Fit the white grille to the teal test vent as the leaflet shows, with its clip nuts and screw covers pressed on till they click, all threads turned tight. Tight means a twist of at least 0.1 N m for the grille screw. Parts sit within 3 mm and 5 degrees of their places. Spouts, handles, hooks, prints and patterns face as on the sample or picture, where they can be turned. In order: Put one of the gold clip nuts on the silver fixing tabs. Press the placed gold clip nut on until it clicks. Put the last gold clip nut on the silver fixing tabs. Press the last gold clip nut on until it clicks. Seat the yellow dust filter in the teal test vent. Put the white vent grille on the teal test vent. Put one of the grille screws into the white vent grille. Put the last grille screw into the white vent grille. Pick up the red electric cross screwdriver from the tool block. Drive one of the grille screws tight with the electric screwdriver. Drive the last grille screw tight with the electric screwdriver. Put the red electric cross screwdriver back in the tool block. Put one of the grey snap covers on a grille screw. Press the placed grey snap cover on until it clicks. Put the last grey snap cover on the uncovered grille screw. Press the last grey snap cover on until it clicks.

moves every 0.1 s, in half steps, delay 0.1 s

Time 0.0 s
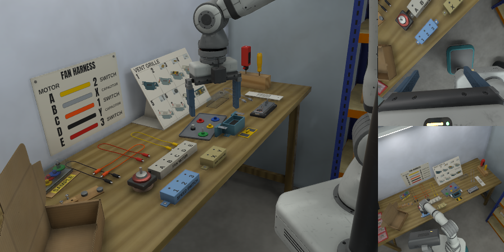C524 R511578461500600500595500531110e592488429

hold
B501500502
B502500507
B504500516
B507500528
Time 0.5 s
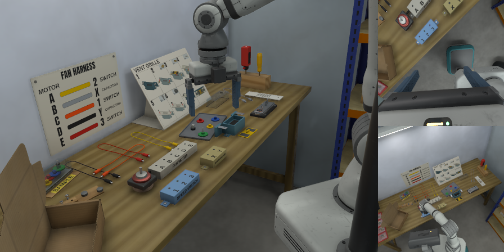C524 R511578461500600500595500531110e592488429

R500500498 B510500539
B513501550
B515501560
R498500500 B517501570
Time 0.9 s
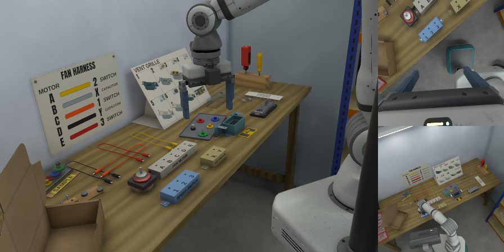C524 R506578457500600500593500538110e589488432

R498500500 B519502579
R498500498 B521502589
R500500498 B523503597
B525503603
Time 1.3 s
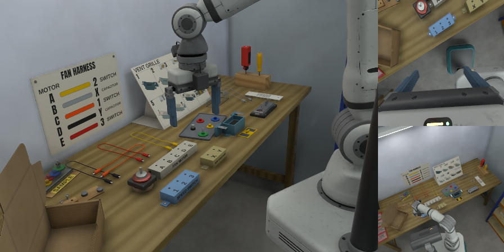C524 R497578448500600500586500552110e584488436

B526504609
R500500500500498500500 B527505614
R500500498 B527505617
B528507618
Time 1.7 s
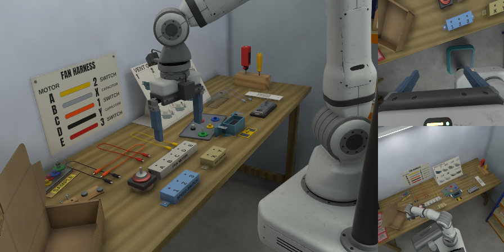C524 R488578432500600500571500570110e575488440

B528508618
B529509617
B528509612
B527511607
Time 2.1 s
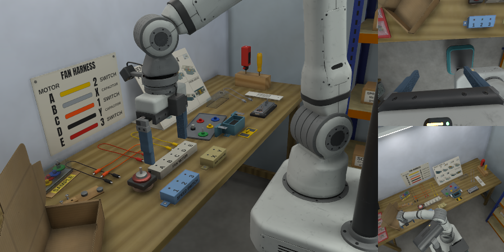C524 R483578411500600500550499587110e565488442

B526511603
B524510598
B525513592
B525515586
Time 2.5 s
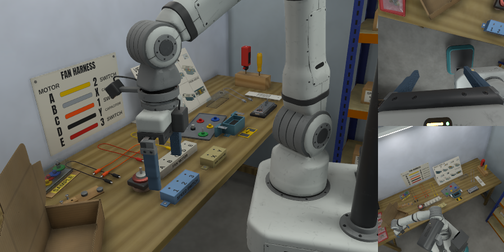C524 R484578390500600500525500597110e555488441

R490506495 B520510574
B519512568
B521516555
B518512547
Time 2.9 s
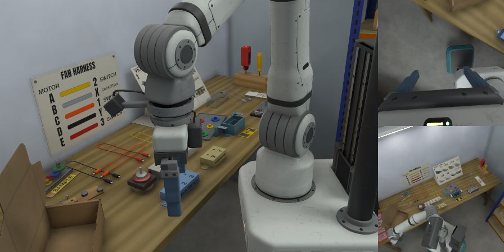C524 R489578372500600500502500600110e546488438

B516511545
R505494506 B517514538
B514513531
R498502502500502500500 B511512523
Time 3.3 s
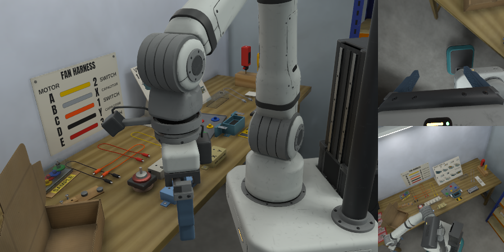C524 R491579362500600501490499600110e540488435

R503496508 B508513517
R498500500 B505513512
hold
hold
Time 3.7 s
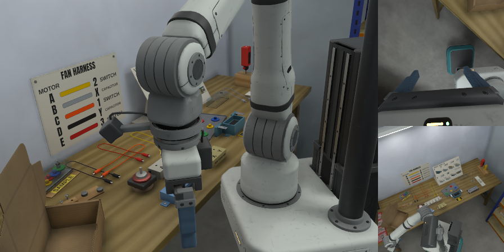C524 R492579360500600501488499599110e538488434

hold
hold
hold
hold
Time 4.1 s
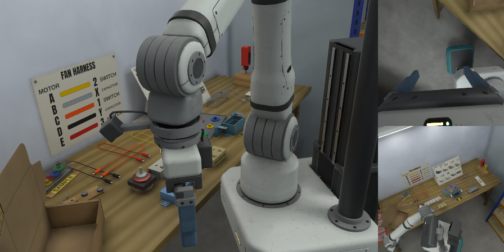C524 R492578360500600500487500599110e538488434

hold
hold
hold
hold
R494500528500492500500 B500500500
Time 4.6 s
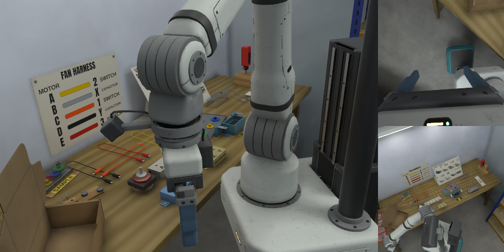C524 R492578361500600500487500599110e538488434

R485500557500482500460
R476498592500472500460
R469500614500466500460
R459506627500460500460
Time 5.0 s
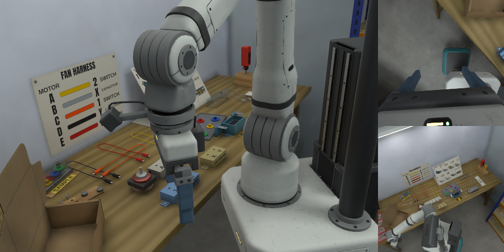C524 R489578373500600500474500596098e541487440

R453508631498458500460
R445512628496458498460
R441514626496458498460
R437518625494458498460
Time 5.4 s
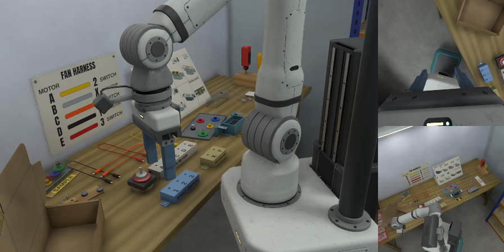C524 R479580399502600497447504585062e550488447

R434520623492458497465
R430524619492458497500
R426528616492458497500
R422530614492458497500
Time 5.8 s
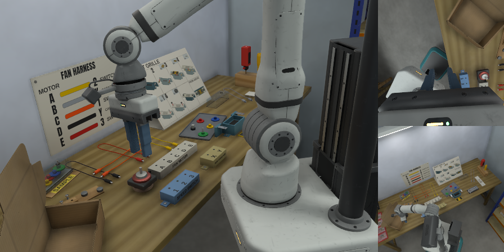C524 R466585423506599491425510565026e547487443

R419532612490458499500
R415536605490458499500
R413538603490458501500
R410542599488458501500
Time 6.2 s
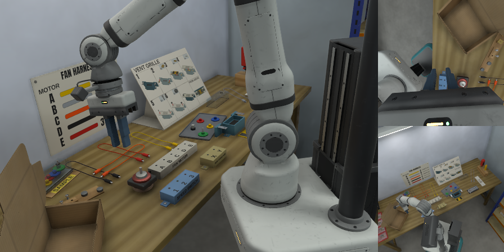C524 R450591444511598486410516540022e527489443

R408544595488458501500
R404550588488460501500
R401552582488460503500
R397556576486460503500
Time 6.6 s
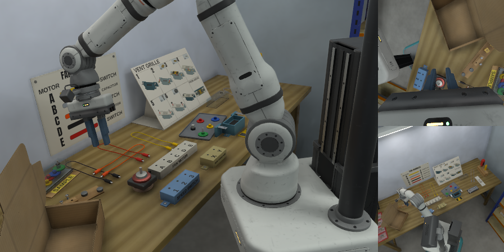C524 R432600463515597480402518511022e503496452

R394560568486458505500
R391568555486460505500
R388572543486460505500
R388578525484460505500
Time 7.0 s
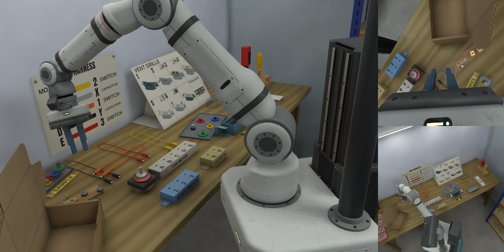C524 R411611476519595475403515482022e480512463

R389582505483460507500
R396586477485460509500
R406586452489462511500
R422584425491466511500
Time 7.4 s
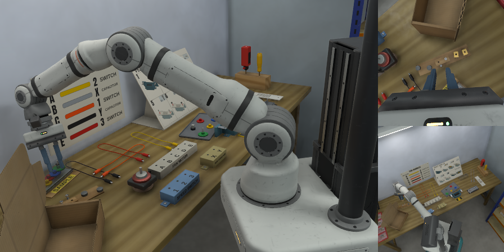C524 R389627476523593470412507454022e460537468

R439574413493474509500
R459558418495484508500
R473540436
R487520463
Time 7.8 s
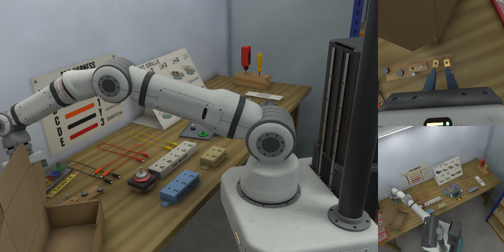C524 R378641460523593470420500440022e450554461

hold
hold
hold
hold
R509508489502494500500
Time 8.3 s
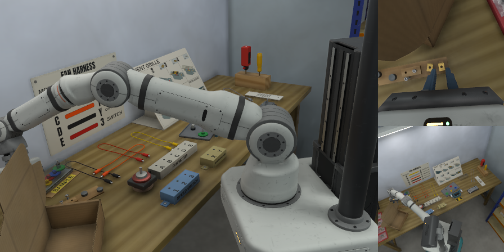C524 R377642457522593470420500440022e449556459

R518516479504488502500
R520522472504484502500
R518524477504484502500
R511526485
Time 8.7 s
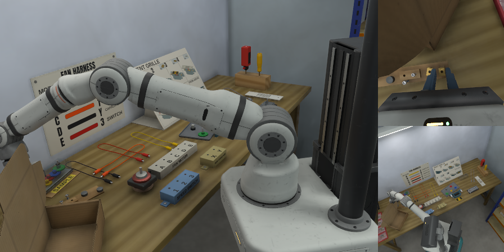C524 R380645454523593473424500435022e450553456

R506524495
R502516500
hold
hold
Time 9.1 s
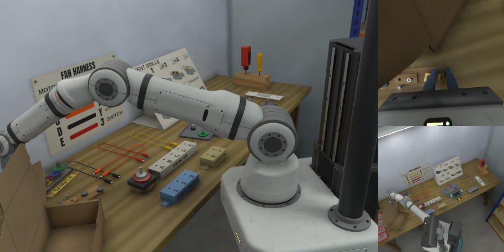C524 R381650452524594475427501432022e449554455

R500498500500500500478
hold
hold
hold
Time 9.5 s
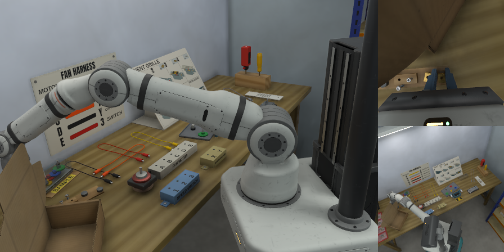C524 R381650452524594475427501432017e449554455

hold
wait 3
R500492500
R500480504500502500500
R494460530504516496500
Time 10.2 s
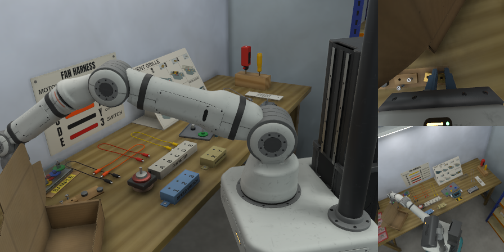C524 R381649452524594475427501432016e449554455

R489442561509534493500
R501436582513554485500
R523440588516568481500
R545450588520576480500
